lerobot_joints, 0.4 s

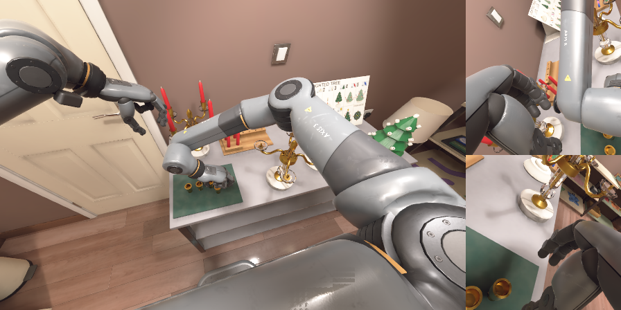R joints 90 25 -103 82 -89 99 -8, 444 -49 130, 0 -2 -100, -15 -99 2, 65, tips 17 6 124, 27 87 125, 6 87 125, -13 40 67. L joints 64 75 -40 125 100 -67 4, 509 102 410, 2 -1 -100, -48 88 -1, 39, tips 17 -19 124, 26 -75 125, 6 -75 125, -13 -40 67. Torso joints 713. Base. Head -16 50. Camera 124 -21 683, 62 -18 -77, -27 -96 0
{"right_j1.pos": 89.5, "right_j2.pos": 25.4, "right_j3.pos": -102.7, "right_j4.pos": 82.1, "right_j5.pos": -89.2, "right_j6.pos": 98.5, "right_j7.pos": -8.0, "right_grip.pos": 67, "right_thumb_x.pos": 16.6, "right_thumb_y.pos": 6.0, "right_thumb_z.pos": 123.5, "right_index_x.pos": 27.2, "right_index_y.pos": 87.1, "right_index_z.pos": 125.1, "right_middle_x.pos": 5.6, "right_middle_y.pos": 87.4, "right_middle_z.pos": 124.9, "right_ring_x.pos": -13.1, "right_ring_y.pos": 40.3, "right_ring_z.pos": 66.5, "left_j1.pos": 63.9, "left_j2.pos": 75.4, "left_j3.pos": -39.5, "left_j4.pos": 124.8, "left_j5.pos": 99.8, "left_j6.pos": -67.3, "left_j7.pos": 3.8, "left_grip.pos": 41, "left_thumb_x.pos": 17.3, "left_thumb_y.pos": -18.8, "left_thumb_z.pos": 123.7, "left_index_x.pos": 26.1, "left_index_y.pos": -74.6, "left_index_z.pos": 124.7, "left_middle_x.pos": 5.6, "left_middle_y.pos": -74.7, "left_middle_z.pos": 124.9, "left_ring_x.pos": -13.1, "left_ring_y.pos": -40.3, "left_ring_z.pos": 66.6, "t1.pos": 712.8, "forward.pos": 0.0, "left.pos": 0.0, "turn_left.pos": 0.0, "pan.pos": -15.8, "tilt.pos": 50.0}

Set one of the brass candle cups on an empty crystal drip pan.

{"right_j1.pos": 88.7, "right_j2.pos": 21.7, "right_j3.pos": -104.6, "right_j4.pos": 78.7, "right_j5.pos": -93.9, "right_j6.pos": 95.4, "right_j7.pos": -15.1, "right_grip.pos": 68, "right_thumb_x.pos": 16.7, "right_thumb_y.pos": 5.8, "right_thumb_z.pos": 123.6, "right_index_x.pos": 27.5, "right_index_y.pos": 87.5, "right_index_z.pos": 125.1, "right_middle_x.pos": 5.6, "right_middle_y.pos": 87.3, "right_middle_z.pos": 124.9, "right_ring_x.pos": -13.1, "right_ring_y.pos": 40.2, "right_ring_z.pos": 66.6, "left_j1.pos": 63.8, "left_j2.pos": 75.5, "left_j3.pos": -39.5, "left_j4.pos": 124.8, "left_j5.pos": 99.8, "left_j6.pos": -67.2, "left_j7.pos": 3.8, "left_grip.pos": 41, "left_thumb_x.pos": 17.3, "left_thumb_y.pos": -18.9, "left_thumb_z.pos": 123.7, "left_index_x.pos": 26.2, "left_index_y.pos": -74.7, "left_index_z.pos": 124.7, "left_middle_x.pos": 5.6, "left_middle_y.pos": -74.8, "left_middle_z.pos": 124.9, "left_ring_x.pos": -13.2, "left_ring_y.pos": -40.5, "left_ring_z.pos": 66.6, "t1.pos": 712.9, "forward.pos": 0.0, "left.pos": 0.0, "turn_left.pos": 0.0, "pan.pos": -15.9, "tilt.pos": 50.0}
